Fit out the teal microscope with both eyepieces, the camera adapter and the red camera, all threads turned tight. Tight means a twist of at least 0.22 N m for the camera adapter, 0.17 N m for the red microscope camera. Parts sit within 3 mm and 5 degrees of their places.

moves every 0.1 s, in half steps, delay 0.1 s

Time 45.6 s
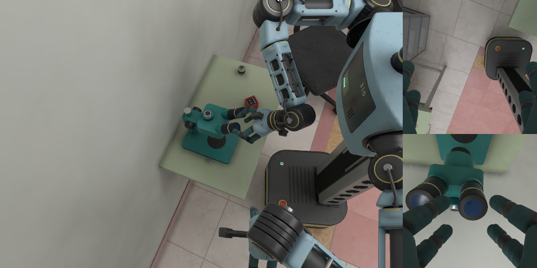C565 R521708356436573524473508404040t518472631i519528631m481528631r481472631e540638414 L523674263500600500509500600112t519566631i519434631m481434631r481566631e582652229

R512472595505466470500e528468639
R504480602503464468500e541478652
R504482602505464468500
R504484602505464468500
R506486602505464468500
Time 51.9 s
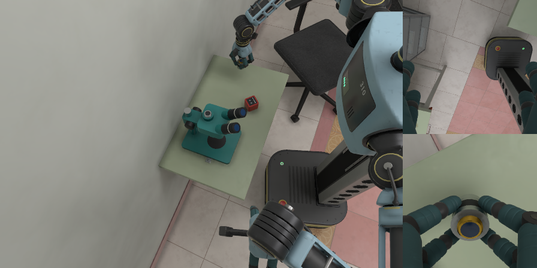C565 R523758460499600500572501431016t519484629i519516629m481514629r481485629e584659478 L523674264500600500509500600112t519566631i519434631m481434631r481566631e582653229

R459424396500462498500
R457428392498462498500
R457430390498460500500
R459430390498460500500r500521490e435476467
R457428390500460500500e434476461
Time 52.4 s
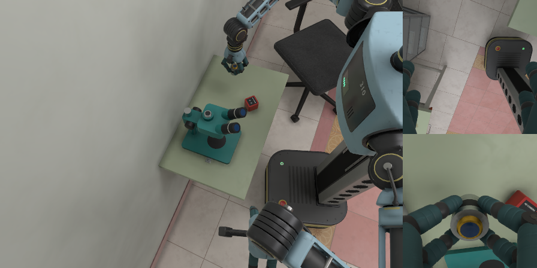C565 R514743438500600500588500453014t519485629i519516629m481514629r481485629e574656474 L523674264500600500509500600112t519566631i519434631m481434631r481566631e582652229

R457430392500462500500e430478457
R457430390500462500500e430478449
R457430390498460500500e432476445
R457430392498460500500
R459430392498460500500
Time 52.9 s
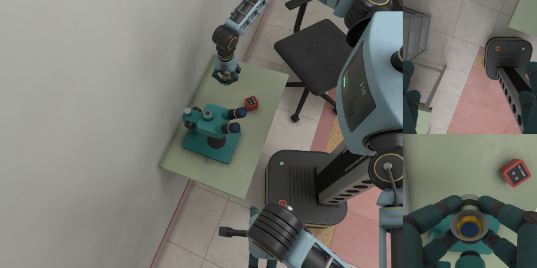C565 R505729415501600500598499480014t519485629i519516629m481514629r481485629e560651463 L523674264500600500509500600112t519566631i519434631m481434631r481566631e582652229

R459430392498462500500
R459430392500462502500
R457430392500460502500e444476415
R457430392500460502500e448474410
R459434392498460500500e452478404
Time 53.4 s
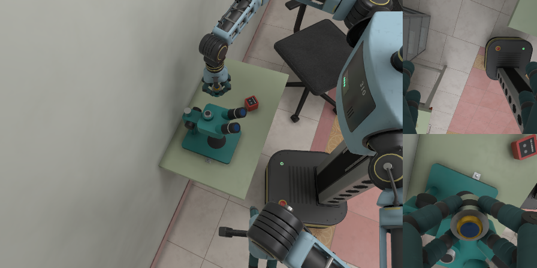C565 R495715393500600500600500508014t519485629i519516629m481514629r481485629e548646447 L523674264500600500509500600112t519566631i519434631m481434631r481566631e582652229

R461452396498462500500e458488402
R464476404498466502500
R475508435500476502500
R488532465
R496532492
